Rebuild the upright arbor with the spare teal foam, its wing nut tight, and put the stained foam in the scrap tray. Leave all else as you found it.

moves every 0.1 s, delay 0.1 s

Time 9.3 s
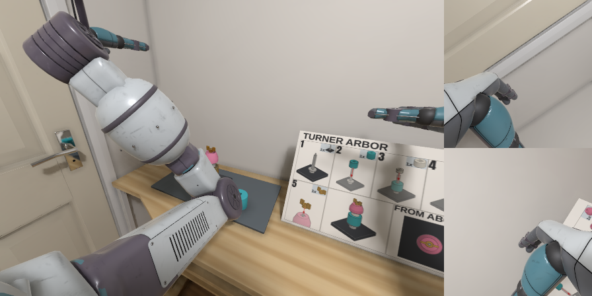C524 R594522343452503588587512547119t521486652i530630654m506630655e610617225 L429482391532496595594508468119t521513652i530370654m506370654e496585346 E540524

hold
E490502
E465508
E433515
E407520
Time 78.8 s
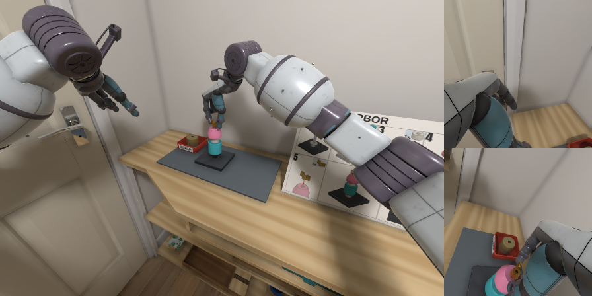C530 R494562405500600500440500580020t521530653i523585654m509556578e585552312 L423542381526583550589500454047t521488653i522396655m509446593e350556288 E509530

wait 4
Rt501513497i501489498
Rt501506499i501495499
Rt500499500i501500500
Ri500501500
Rt500499500
Ri499501500
Rt500498500i500502500
Rt500494500i499506500m500499502
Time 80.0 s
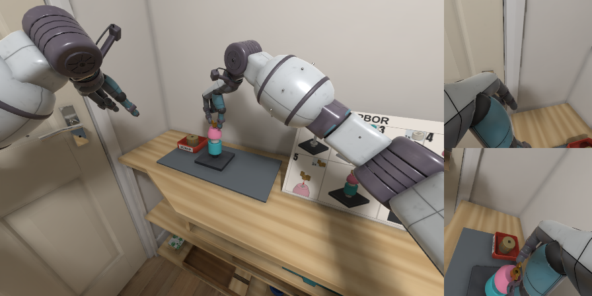C530 R494561405500600500440500580023t521528653i522587655m509556578e585552312 L423542381526583550589500454047t521488653i522396655m509446593e350556287 E509530

Rt500493500i499506500m500499507
Rt500495500m500500507
Ri500502500m500500507
Rt501500500m500500507
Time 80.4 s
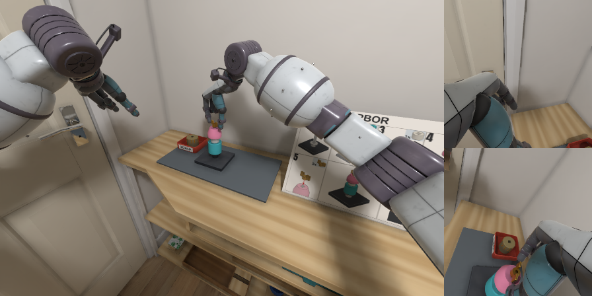C530 R494561405500600500440500580032t521521653i521593655m509555585e585552312 L423542381526583550589500454047t521488653i522396655m509446593e350556287 E509530

R499500500m500499506
R496498494
R493495485m500500502
R496495480
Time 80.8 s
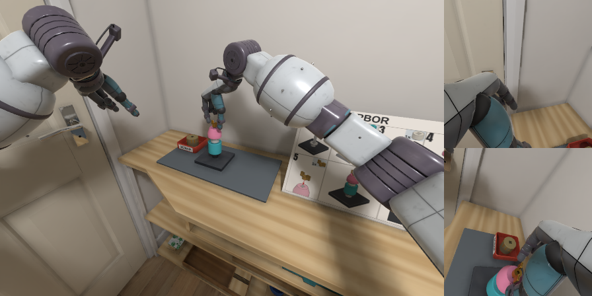C530 R493561403500600500440500580032t522521653i522594655m509554592e585552312 L423542381526583550589500454047t521488653i522396655m509446593e350556287 E509530

R502497481
R508500493499500500500
R510501509
R512500515
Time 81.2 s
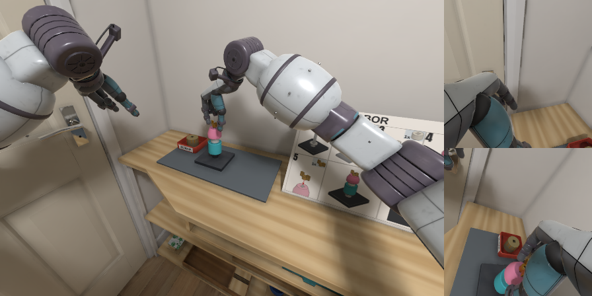C530 R494560399500600500440500580032t522521653i522594655m509554593e588554311 L423542381526583550589500454047t521488653i522396655m509446593e350556288 E509530

R514500513
R519500506
R521500499i499501500
R518500491i499500500
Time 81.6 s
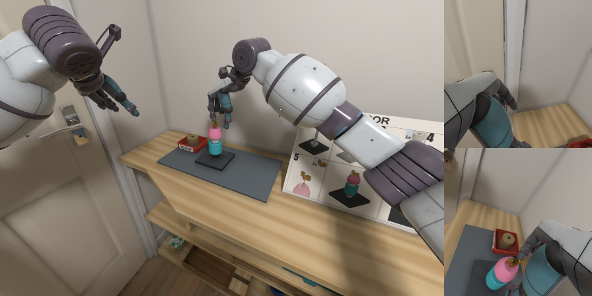C530 R500560402500600500440500580033t522521653i522596655m509555593e590553311 L423542381526583550589500454047t521488653i522396655m509446593e350556287 E509530

R512500485e517502493
R503500481i500497500e514501494
R495500481i500496499
R488500485i500495499
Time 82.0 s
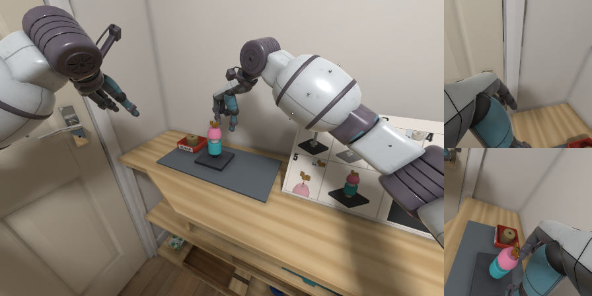C530 R504560396500600500440500580034t522521653i521598655m509555593e596555308 L423542381526583550589500454047t521488653i522396655m509446593e350556287 E509530

R482500491i500495499
R480501499i500496500
R480501506
R486501513i499502501
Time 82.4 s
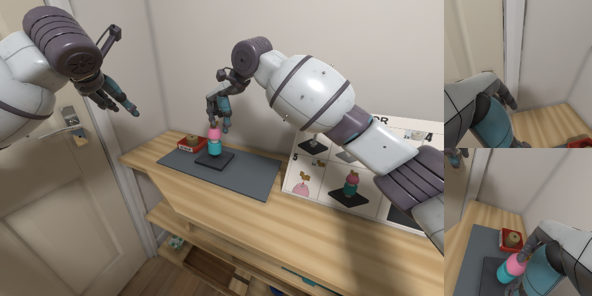C530 R497560394500600500440500580030t522521653i522590654m509554593e594555309 L423542381526583550589500454047t521488653i522396655m509446593e350556288 E509530

R492501518i499504501
R502501520i499505501
R509501518i499506500
R516500512
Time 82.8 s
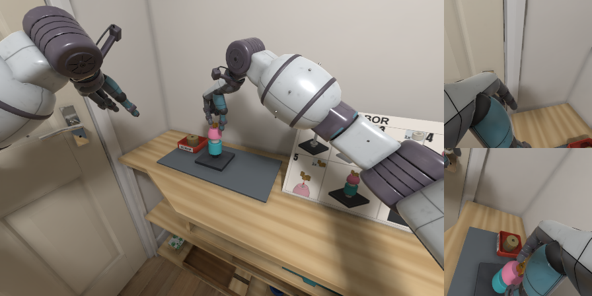C530 R495560400500600499440501580031t522522653i522591655m509555593e588554311 L423542381526583550589500454047t521488653i522396655m509446593e350556287 E509530

R520500505i499504500
R520500497i499502500e517500494
R516500489i499500500
R510500484i499498500
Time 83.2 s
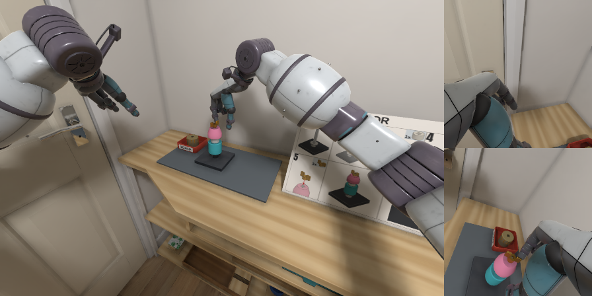C530 R502560401500600500440500580034t522522653i521598655m509555593e591553310 L423542381526583550589500454047t521488653i522396655m509446593e350556287 E509530

R502500481i500496500
R494500482i500494500
R487500485i500493499
R481500491i500493499
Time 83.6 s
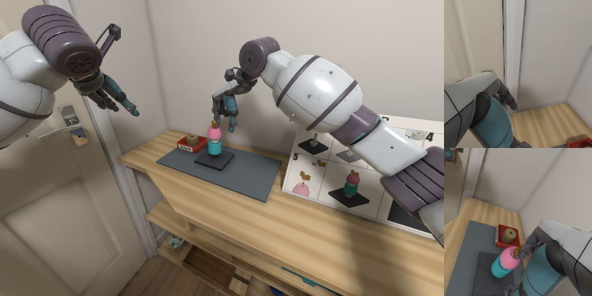C530 R503560395500600500441500581034t522521653i521598655m509555593e596555307 L423542381526583550589500454047t521488653i522396655m509446593e350556287 E509530

R479500499
R484501503i499501500
R492501502
R498501501i499504501
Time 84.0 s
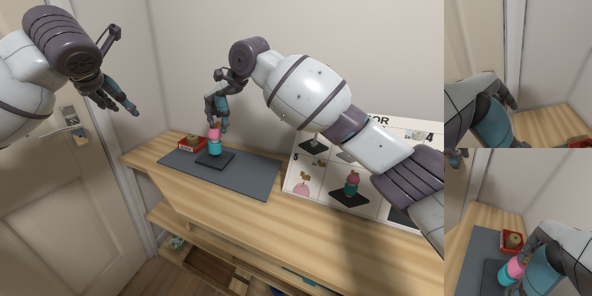C530 R496560394500600500440500580030t522521653i522590654m509555593e593555309 L423542381526583550589500454047t521488653i522396655m509446593e350556288 E509530

Ri499504501
Ri499504500
Ri499504500
R498500505
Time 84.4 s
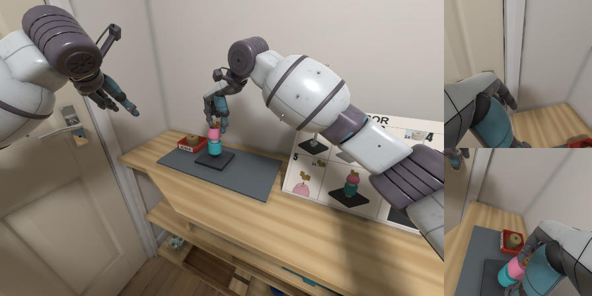C530 R496560394500600500440500580031t522522653i522592655m509555593e592555309 L423542381526583550589500454047t521488653i522396655m509446593e350556288 E509530

R495500512i499504500
R495501517i499504500
R501501519
R508500517i499504500
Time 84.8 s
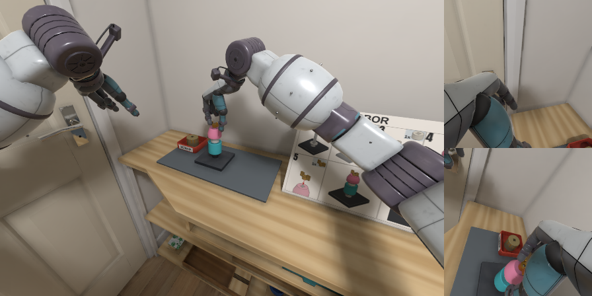C530 R494560399500600499440500580032t522522653i521594655m509555593e589554311 L423542381526583550589500454047t521488653i522396655m509446593e350556288 E509530

R516500512
R519500504e512498496
R520500496
R515500489i500498500
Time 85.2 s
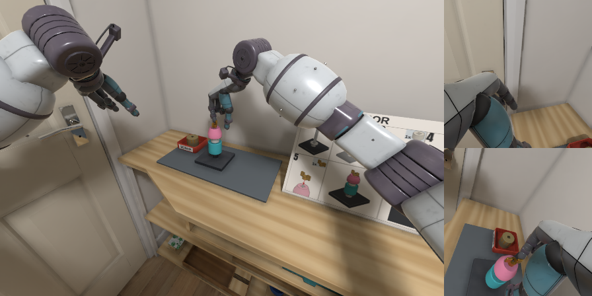C530 R500560402500600500440500580034t522522653i521599655m509555593e590553310 L423542381526583550589500454047t521488653i522396655m509446593e350556287 E509530

R510501484
R502500482i500495500
R495500482i500494500
R487500485i501493500
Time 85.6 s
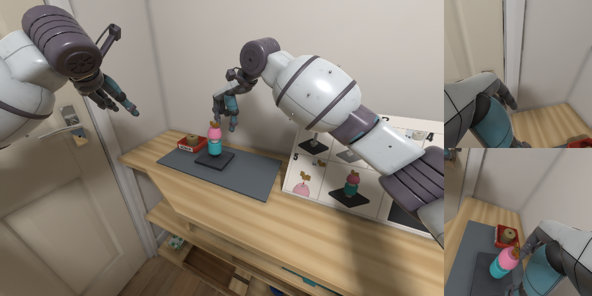C530 R504560396500600500440500580035t522521653i521599655m509555593e596555308 L423542381526583550589500454047t521488653i522396655m509446593e350556287 E509530

R481500491i501493500
R479501499
R480501508
R486502514
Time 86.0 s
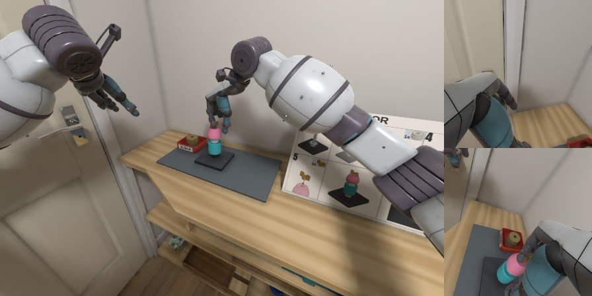C530 R497560394500600500440500580030t522521653i522589655m509555593e594555309 L423542381526583550589500454047t521488653i522396655m509446593e350556288 E509530

R493501518i499504500
R504501520500497500500i499505500
R513500519501491500500i499507500e498497501
R520500514501486500500i499506500e504497499
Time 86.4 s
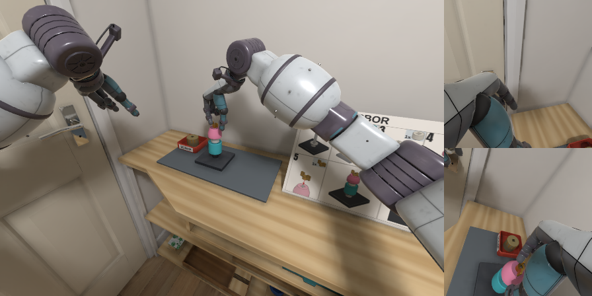C530 R495561401500600499437501578030t522522653i522590654m509555593e588554311 L423542381526583550589500454047t521488653i522396655m509446593e350556288 E509530

R524500507500485501500i499505500e509499497
R523500500500485501500i499502500
R519500493500485500500i499499500
R511500488500484500500
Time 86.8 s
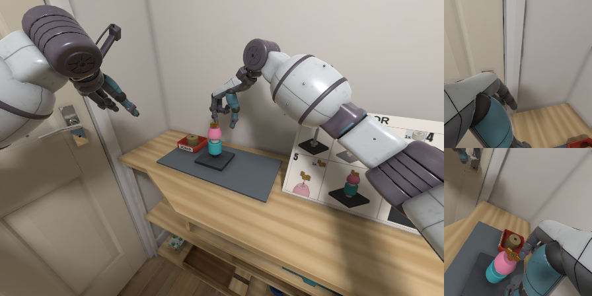C530 R504561403500600500421500562035t522522653i521599655m509555593e590553310 L423542381526583550589500454047t521488653i522396655m509446593e350556287 E509530

R504500485500484500500i500495500
R496500487500484500500i500493500
R487500489499484500500i500493500
R482501497499484499500i500496500
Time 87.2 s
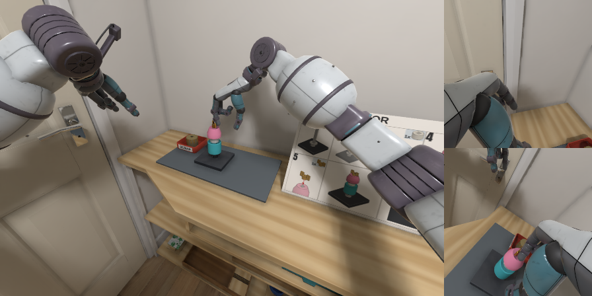C530 R505560398499600501409499542032t522521653i521594655m509555593e591555309 L423542381526583550589500454047t521488653i522396655m509446593e350556287 E509530

R481501506499484499500
R483501514500484500500i499502500
R488501521500484500500i499504500
R493501519500488499500t499503500i500498500
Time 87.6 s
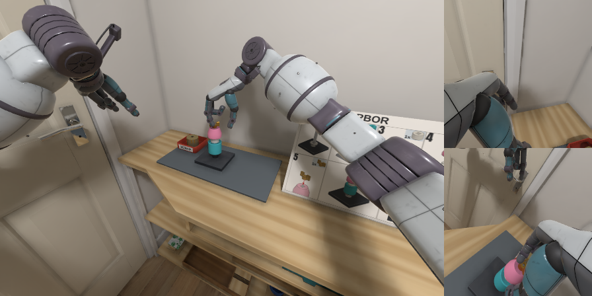C530 R498561401499600500402499520030t522522653i522589654m509555593e581553313 L423542381526583550589500454047t521488653i522396655m509446593e350556288 E509530

R495501511500494499500t500506500i501494500
R496502504t500509500i501490500
R497502502t500511500i499503500
R498502502t500511500
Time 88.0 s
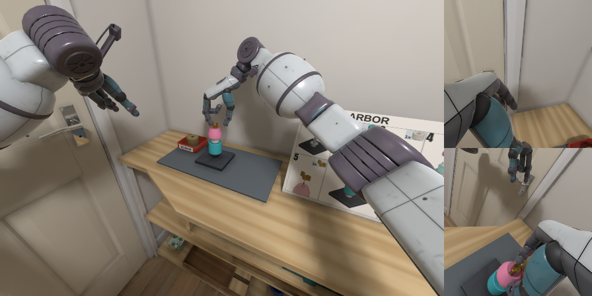C530 R496561405500600500401500511020t522529653i523584655m509555593e572549316 L423542381526583550589500454047t521488653i522396655m509446593e350556288 E509530

R497503502t500511500
R496502501t500510500
R496502500t500499499i500496499
R496501500t500503498i501488499m500500497
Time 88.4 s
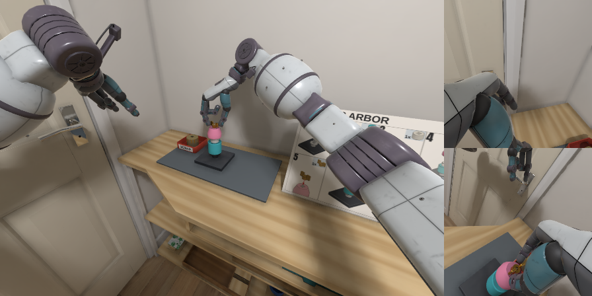C530 R495562405500600500401500512010t522542653i522589654m509555593e571549316 L423542381526583550589500454047t521488653i522396655m509446593e350556287 E509530

R496501500t501508497i502484498m500499496
R497501501t500501501i500502501m500500501
Rt500496501i499504501
Rt501501500i500499500m500500501
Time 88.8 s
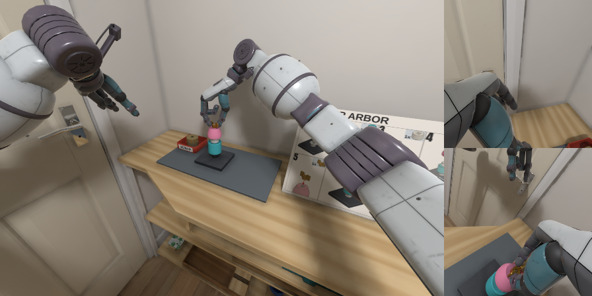C530 R494562405500600500401500512006t521542653i523581654m509554591e570549316 L423542381526583550589500454047t521488653i522396655m509446593e350556287 E509530

Rt501507497i501489497m500500496
Rt501512497i502487497
Rt501511497m500500496
Rt501509498i501494499m500500496
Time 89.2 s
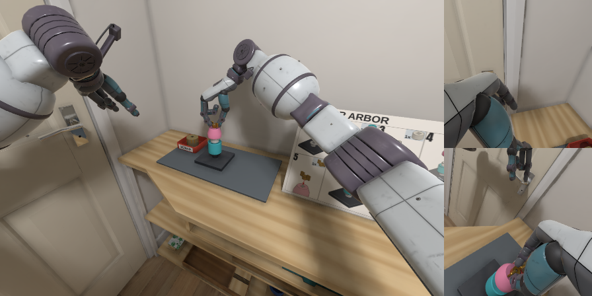C530 R494562405500600500401500512002t521542652i524576653m509554588e570549316 L423542381526583550589500454047t521488653i522396655m509446593e350556287 E509530

R500500500500510500500t502508498i501495499m500500496
R500500500500528500500t501503499i500499500m500500496e529509493
R500500499500541500500t501503499i499501500m500500496
R500500499500545501500i499500500m500500496
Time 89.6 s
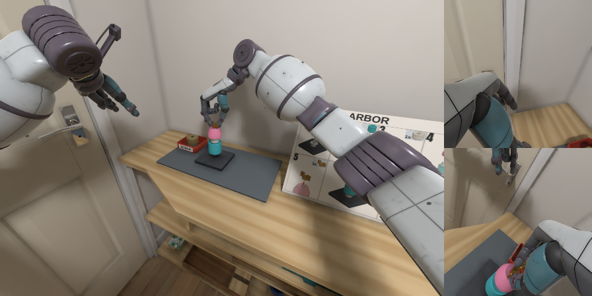C530 R494562405501600500407501538003t521542652i524576654m509554583e575551315 L423542381526583550589500454047t521488653i522396655m509446593e350556287 E509530

R499501499500545501500t501505499i500497499m500501497e520508494
R499501500500545501500t502506499i500496499m500501498
R499501500501546500500t503508498i501494499
R499500500501547499500t504510497i501494498
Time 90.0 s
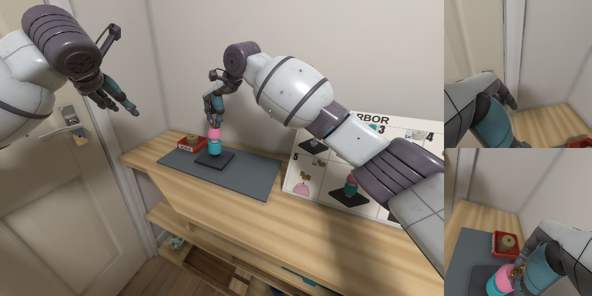C530 R494562405499600499450500587004t520542652i524576654m509555579e584553312 L423542381526583550589500454047t521488653i522396655m509446593e350556287 E509530

R498501500500548499500t504511497i501493498
R498501501500547499500
R498501501500544499500t505512497i501491498e470483508
R498501501500540499500m500500499e473469507
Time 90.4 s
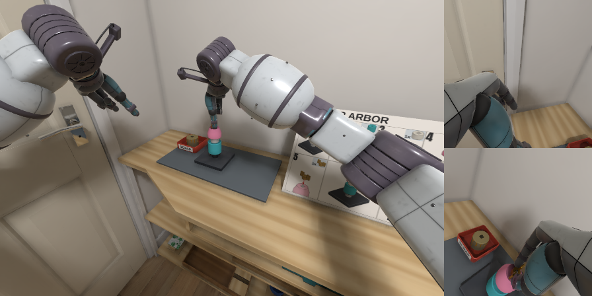C530 R494562405499600500516500599003t519542652i524575653m509555579e578550314 L423542381526583550589500454047t521488653i522396655m509446593e350556288 E509530

R499501501499537498500e475458505
R499501501499529498500t508513497e478463503
R500501501499519499500e482476503
R500501501499512499500e489485500
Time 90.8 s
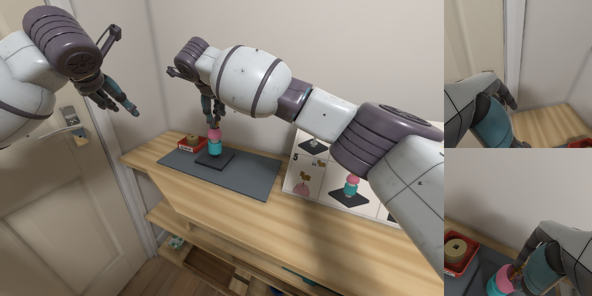C530 R493562405499600501559500581003t516542652i524575654m509555578e569537317 L423542381526583550589500454047t521488653i522396655m509446593e350556288 E509530

R500501501499510499500t511514496i501491497e488488501
R500501501499510499500e489489500
R500502501499510500500e489491501
R500501501499508500500
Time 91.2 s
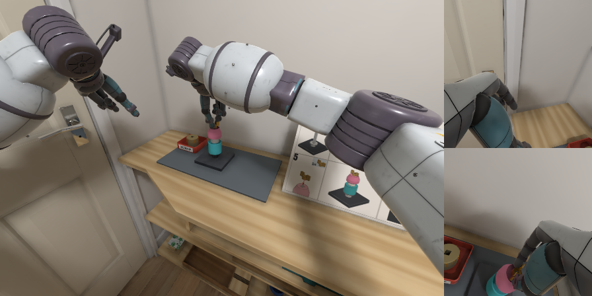C530 R493562405500600500569500572002t516542652i525575654m509555578e565531317 L423542381526583550589500454047t521488653i522396655m509446593e350556288 E509530

hold
Rt512514497
hold
hold
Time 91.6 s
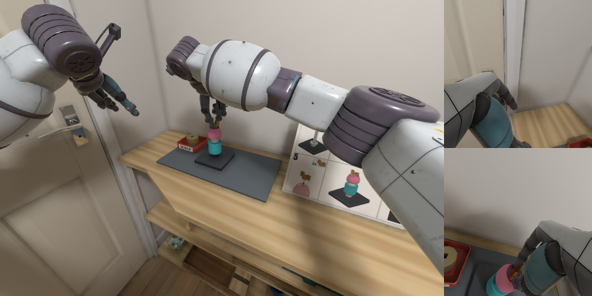C530 R493562405500600500572500569002t517542652i525575654m509555578e563530317 L423542381526583550589500454047t521488653i522396655m509446593e350556288 E509530

R500502501500508500500e490491501
R500502501499520500500e477481500
R500502501499527499500e466476500
R500502501499529499500e462476499
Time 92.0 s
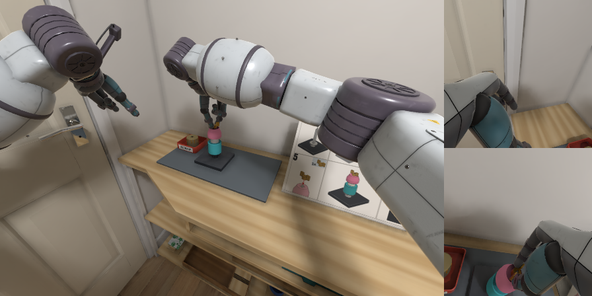C530 R493562405499600500583500555002t517542653i525575654m509555578e559526317 L423542381526583550589500454047t521488653i522396655m509446593e350556288 E509530

R500502501499529499500e461480497
R501502502499527500500e461485497 Le499499499
R501502501499523500500e465486496
R501502501499519499500t508513496i500490497e467486495
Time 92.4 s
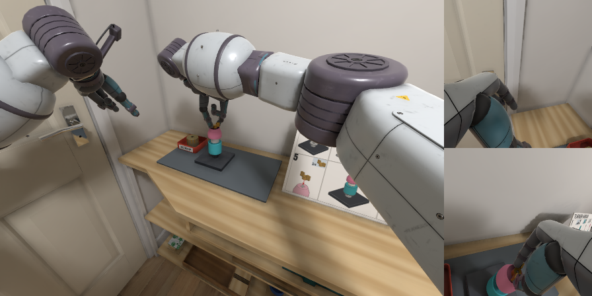C530 R493562405499600501598501521002t514543652i525575654m509555578e545517316 L423542381526583550589500454047t521488653i522396655m509446593e350555288 E509530

R501502501499514499500
hold
hold
hold
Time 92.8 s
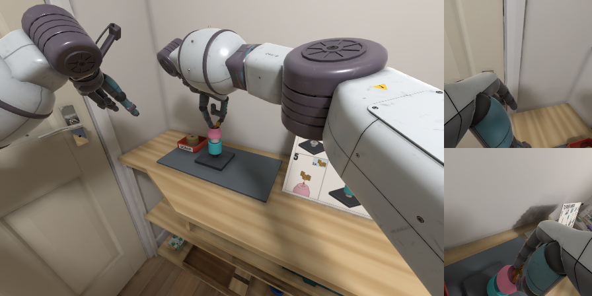C530 R494562405500600501600500507001t510543651i525574653m509555578e537514314 L423542381526583550589500454047t521488653i522396655m509446593e350555287 E509530

R500500500500500500500
hold
hold
hold
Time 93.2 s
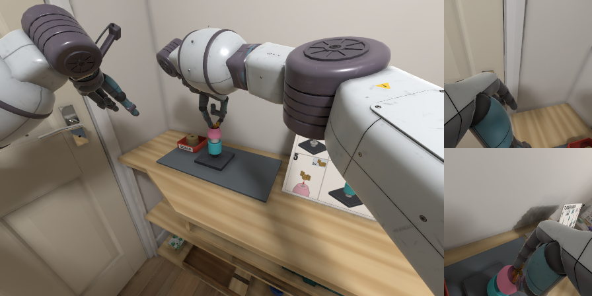C530 R493562406500600501600499508001t510543651i525574653m509555578e538514314 L423542381526583550589500454047t521488653i522396655m509446593e350555287 E509530

hold
R501501499499495501500t512511498i500493498m500500501
R501499499498489501500t511506500i499497499m500499506
R501489499499490500500t509495502i498506501m500501509
R501478499500493500500t509488501i498512501m500499512
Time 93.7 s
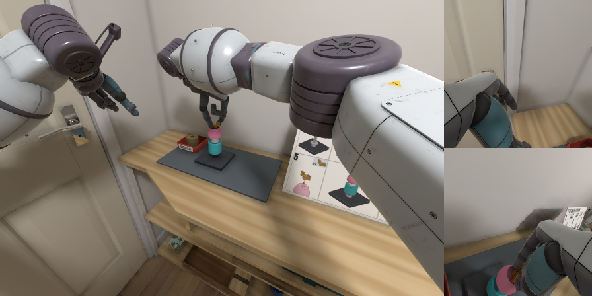C530 R494562405500600500599500517002t512542652i525574653m509555580e541513314 L423542381526583550589500454047t521488653i522396655m509446593e350555287 E509530

R503467497502495500500t509484501i497517501
R508465495505495500500t510482500i497518500e521477493
R518473492510494500500t503490500i499509500e542476492
R528481489514493500500t500497500i500502500e561478489
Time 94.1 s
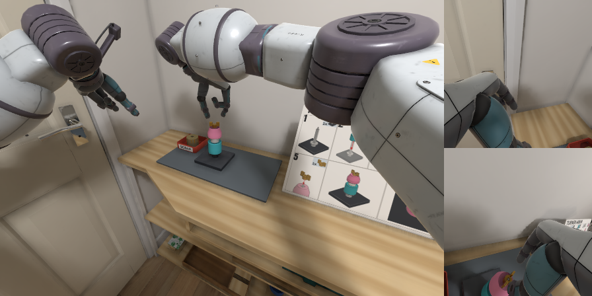C530 R495550404501600504596498526027t522525653i522591655m509554592e547506313 L423542381526583550589500454047t521488653i522396655m509446593e350555287 E509530

R533485486516493500500e567482486
R534485485517493500500t499502500e565485483
R533485484518492500500i500499500e562488481
R533485485517492500500e559490478
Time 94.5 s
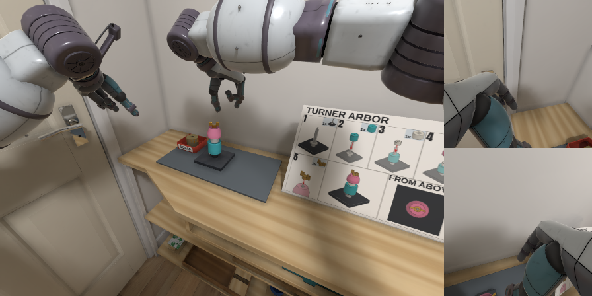C530 R508543400500596527593490535031t522522653i522594655m509554592e573497307 L423542381526583550589500454047t521488653i522396655m509446593e350555287 E509530

R533485485517493500500e556493476
R533487486517493500500e552497476
R529489488515494500500e546499477
R523491491512495500500e535500481
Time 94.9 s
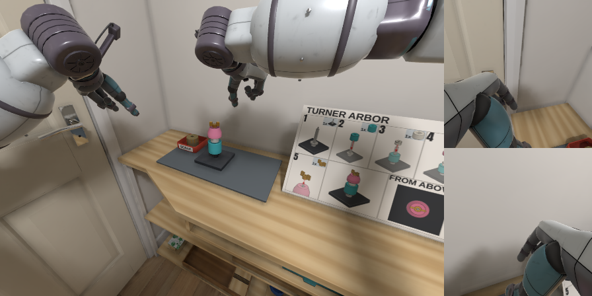C530 R521536395496586551589479541030t522523653i522593655m509554592e597494297 L423542381526583550589499454047t521488653i522396655m509446593e350555287 E509530

R512495495
R504499498502499500500
hold
hold
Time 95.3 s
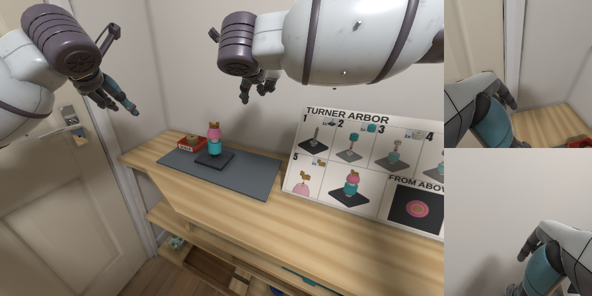C530 R528533393493579561587474543030t522523653i522593655m509554592e607494292 L423542381526583550589500454047t521488653i522396655m509446593e350555287 E509530

hold
hold
hold
hold
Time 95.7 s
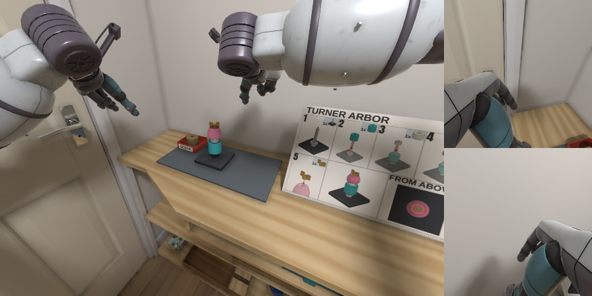C530 R528533393493579561587474543030t522523653i522593655m509554592e607494292 L423542381526583550589500454047t521488653i522396655m509446593e350555287 E509530

hold
hold
hold
hold
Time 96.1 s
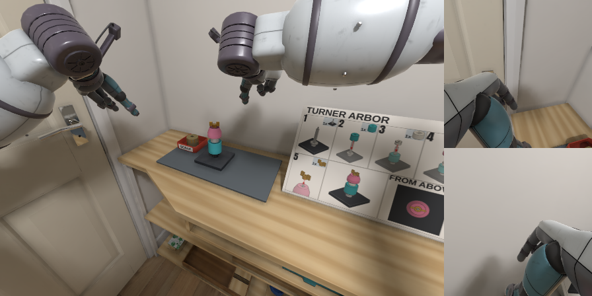C530 R528533393493579561587474543030t522523653i522593655m509554592e607494292 L423542381526583550589500454047t521488653i522396655m509446593e350555287 E509530

hold
hold
hold
hold
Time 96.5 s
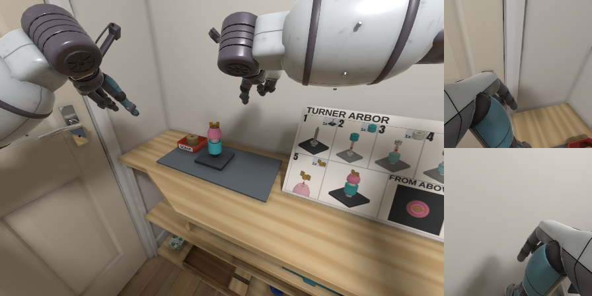C530 R528533393493579561587474543030t522523653i522593655m509554592e607494292 L423542381526583550589500454047t521488653i522396655m509446593e350555287 E509530

done
